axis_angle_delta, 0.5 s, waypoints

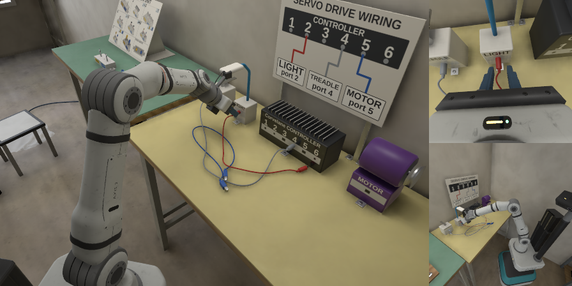R 686 -219 66, 51 -43 -75, -65 -76 0, 27. Base. Camera -245 -354 681, 76 17 -63, 20 -98 -1

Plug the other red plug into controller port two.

position: -8.4 -6.6 1.2; rotation: 0.48 0.60 -0.63 5.3; gripper: 3.2
base: 0.0 0.0 0.0
